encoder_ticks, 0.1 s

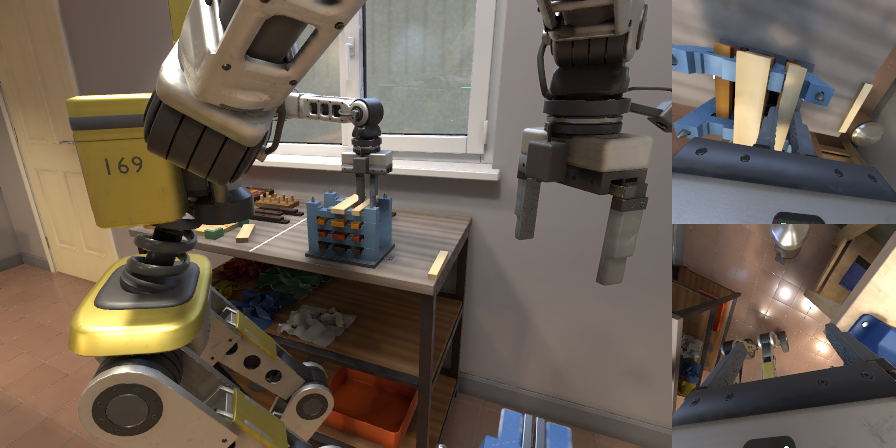R joints -33 131 29 112 -61 69 -141, 398 -284 231, 0 0 -100, 0 -100 0, 110. L joints 87 70 -92 126 -94 86 107, 346 269 137, 0 0 -100, 78 -62 0, 18. Torso joints 301. Base. Camera 86 -614 402, 19 93 -33, 98 -21 -4
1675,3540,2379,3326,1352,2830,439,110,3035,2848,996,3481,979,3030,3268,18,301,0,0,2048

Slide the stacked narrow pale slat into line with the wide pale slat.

1675,3540,2379,3326,1352,2830,439,110,3035,2848,996,3481,979,3030,3268,28,301,0,0,2048
